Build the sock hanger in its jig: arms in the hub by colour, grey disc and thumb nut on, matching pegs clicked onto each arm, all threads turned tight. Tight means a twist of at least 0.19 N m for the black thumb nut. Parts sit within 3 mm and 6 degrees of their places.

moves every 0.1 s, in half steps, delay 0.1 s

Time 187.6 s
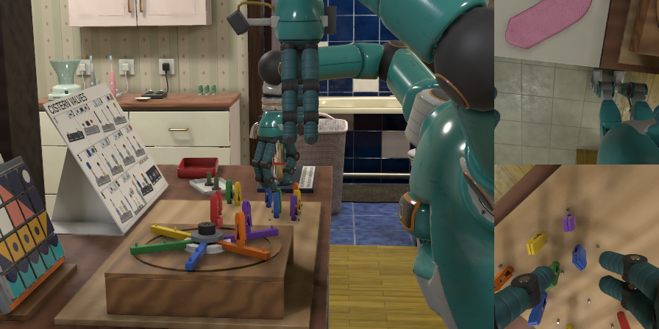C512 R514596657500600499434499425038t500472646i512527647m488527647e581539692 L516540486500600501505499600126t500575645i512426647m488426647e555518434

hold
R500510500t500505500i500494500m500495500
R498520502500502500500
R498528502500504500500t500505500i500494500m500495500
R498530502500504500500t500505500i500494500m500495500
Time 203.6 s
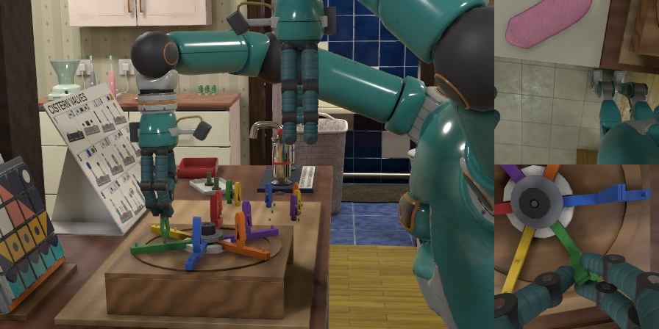C512 R467582551503600491481492402000t500491645i512511647m488505646e513530615 L516540486500600500505500600126t500575645i512426647m488426647e555518434

R498500500500500502500m500495498
R498500502500498504500
R498500502
hold
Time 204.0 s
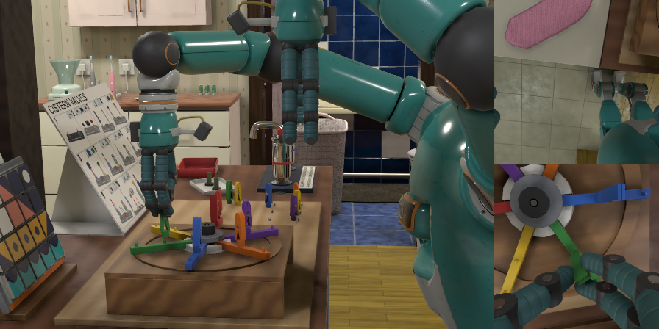C512 R467582551501600491481491402000t500491645i512511647m488505646e513530615 L516540486500600501505500600126t500575645i512426647m488426647e555518434

R500504500
R500506500
R500508500
R500510500
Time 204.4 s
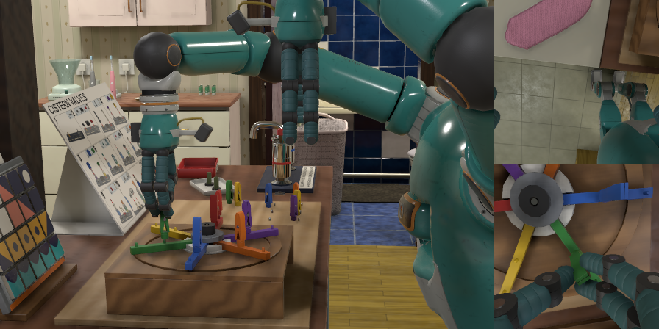C512 R467582551501600491482491402000t500491645i512511647m488505646e513530616 L516540486500600500505500600126t500575645i512426647m488426647e555518434

R500512500
R500516500
R500520498t500513493i500484492m500494497
R500524498t500515493i500482492m500493497
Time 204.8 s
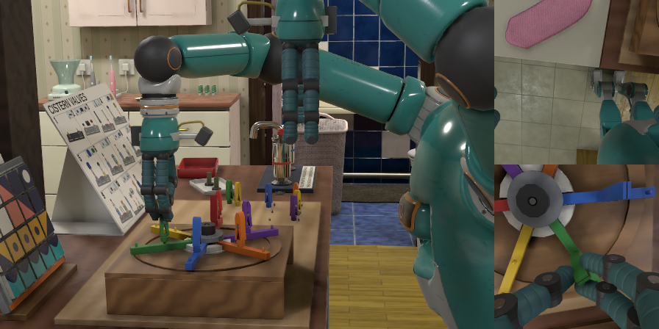C512 R467584551500600491482491402000t500491645i512511647m488505646e512531616 L516539486500600500505500600126t500575645i512426647m488426647e555518434

R498524498t500516492i500481491m500492496
R498518500m500493497
R498512500
R500506500
